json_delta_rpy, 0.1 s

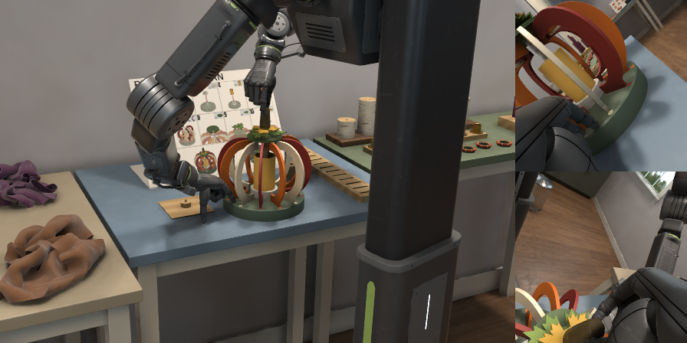R 352 -18 1048, -1 0 -100, -50 87 0, 9, tips 10 23 105, 14 53 105, 6 37 60, -8 35 53, -18 33 48. L 357 120 824, 0 -28 -96, 2 96 -28, 54, tips 13 6 105, 13 -86 105, 5 -36 62, -8 -33 56, -18 -33 50. Base. Camera -823 1020 1472, 71 -61 -35, -65 -76 1

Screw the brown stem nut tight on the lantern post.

{"right": {"grip": 0.00, "thumb": {"thumb_x": -1.2, "thumb_y": -11.0, "thumb_z": 2.3}, "index": {"index_x": -2.0, "index_y": 10.9, "index_z": 2.1}}, "left": {"grip": 0.50}}
